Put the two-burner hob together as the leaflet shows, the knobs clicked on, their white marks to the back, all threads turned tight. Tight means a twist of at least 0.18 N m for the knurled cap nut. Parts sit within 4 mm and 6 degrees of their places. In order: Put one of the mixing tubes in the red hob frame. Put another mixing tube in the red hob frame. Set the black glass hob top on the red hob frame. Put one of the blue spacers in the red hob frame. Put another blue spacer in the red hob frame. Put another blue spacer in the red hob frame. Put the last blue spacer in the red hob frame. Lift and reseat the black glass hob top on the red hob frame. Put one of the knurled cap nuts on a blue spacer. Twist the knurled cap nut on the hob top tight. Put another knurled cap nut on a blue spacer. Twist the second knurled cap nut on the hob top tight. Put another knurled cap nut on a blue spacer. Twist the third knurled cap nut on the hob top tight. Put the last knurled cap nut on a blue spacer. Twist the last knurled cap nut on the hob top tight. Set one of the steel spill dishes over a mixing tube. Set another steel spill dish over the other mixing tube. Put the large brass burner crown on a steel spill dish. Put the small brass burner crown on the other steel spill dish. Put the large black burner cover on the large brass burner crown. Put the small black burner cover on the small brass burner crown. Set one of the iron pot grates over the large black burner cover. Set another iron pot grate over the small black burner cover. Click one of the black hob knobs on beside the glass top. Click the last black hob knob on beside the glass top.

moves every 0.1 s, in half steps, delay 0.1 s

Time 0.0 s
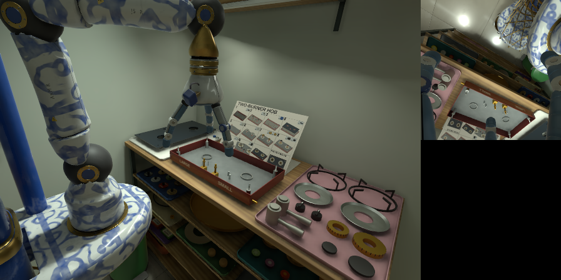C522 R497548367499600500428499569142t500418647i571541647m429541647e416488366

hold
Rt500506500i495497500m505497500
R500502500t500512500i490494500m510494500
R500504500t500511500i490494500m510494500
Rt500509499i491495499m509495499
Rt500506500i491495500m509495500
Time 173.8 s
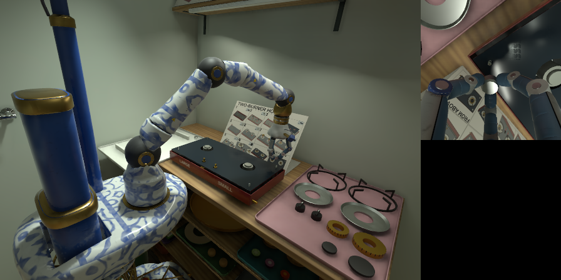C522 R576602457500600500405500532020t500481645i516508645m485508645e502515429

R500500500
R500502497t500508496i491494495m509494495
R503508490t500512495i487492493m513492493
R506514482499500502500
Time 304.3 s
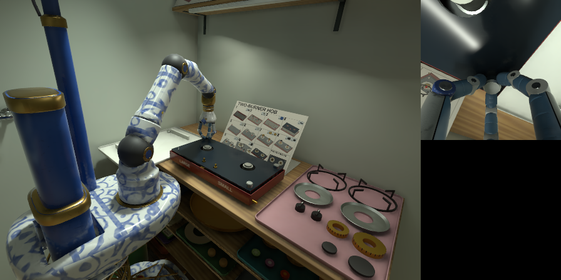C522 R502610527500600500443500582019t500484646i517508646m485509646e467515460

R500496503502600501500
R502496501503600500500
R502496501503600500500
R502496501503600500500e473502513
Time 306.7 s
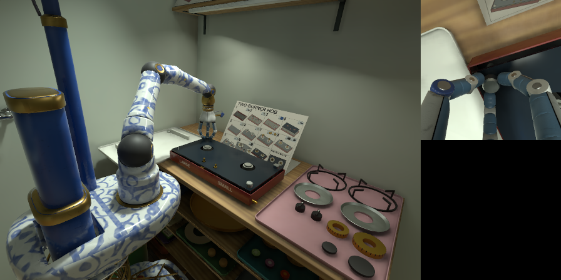C522 R502610527500600500512500401024t500480647i517510647m481509647e446522472

R498500499499400502500t500495499i505502499m496503499e515488489
R501500498499400502500t500493500i506502500m496503500
R500500500498398499500m497503500
R500500500498398499500t500498501i502501501
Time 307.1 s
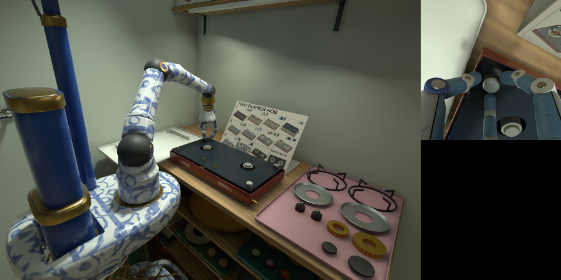C522 R501610527500600500584500446036t500474646i523513646m478512646e450519470

R500500500500400500500
R502498501500400500500t500501500i499500500
R501498498497400500500i499500500
R500500500497400500500
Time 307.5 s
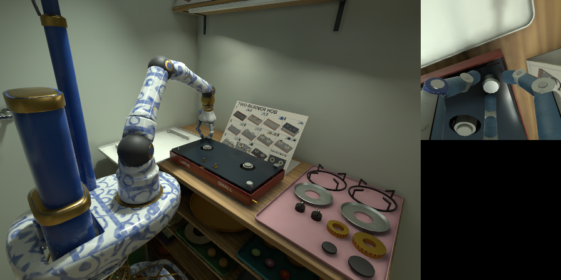C522 R502610527500600500599500511035t500475647i523513647m477512646e455517467

R500500500500400500500
R500500500500400500500
R500500500497400500500
R500498500497400500500e515498493
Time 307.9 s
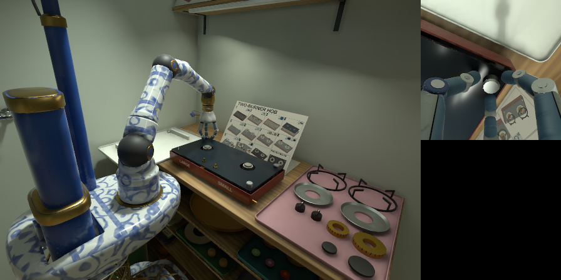C522 R501610527500600500563500578035t500475647i522513647m477512646e460515464

R501498498498400499500
R500500500498402499500
R500500500497400500500
R500500500499400502500
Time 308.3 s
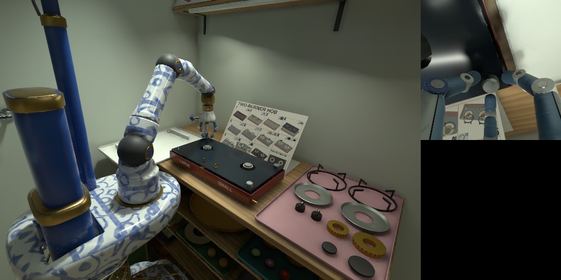C522 R502610527500600500491500600035t500475647i522513647m477512646e464515462

R500500500499400502500
R500500500498400499500
R500500500498400499500
R500500500498400499500
